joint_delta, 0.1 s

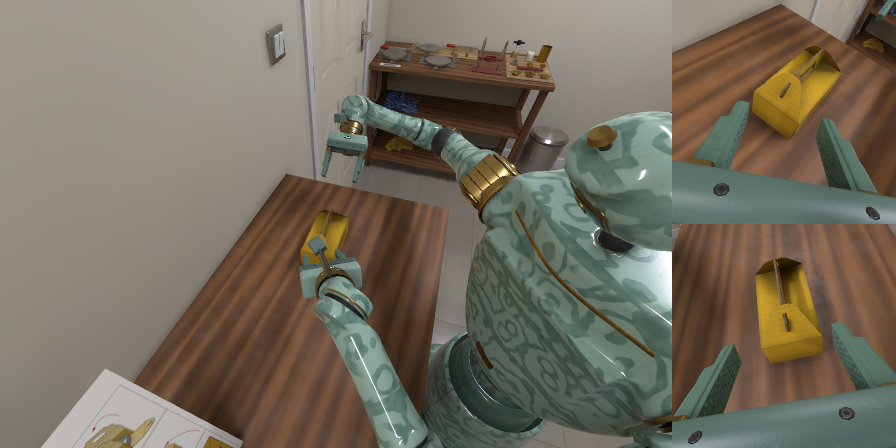R joints -35 62 67 94 -90 112 -107, 356 -516 164, 44 70 -56, 85 -53 0, 80. L joints 80 -2 -66 86 -117 62 -34, 470 -236 172, -2 -87 -50, -100 3 -1, 60. Torso joints 236. Base. Camera 539 160 712, -17 -66 -73, -97 25 -1

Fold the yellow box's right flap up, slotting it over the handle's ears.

done
